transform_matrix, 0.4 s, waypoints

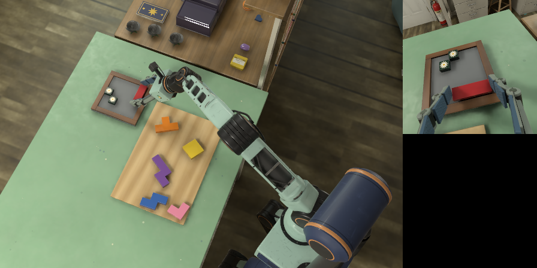R 769 -45 906, 63 18 -75, 28 -96 1, 82. Base. Camera 37 650 2660, 23 -36 -90, -79 -61 4
matrix: 0.721 0.281 0.633 0.769 0.215 -0.960 0.181 -0.045 0.659 0.005 -0.752 0.906; gripper: 0.082
base: 0.000 0.000 0.000

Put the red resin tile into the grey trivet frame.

matrix: 0.720 0.283 0.633 0.769 0.216 -0.959 0.183 -0.046 0.659 0.005 -0.752 0.902; gripper: 0.073
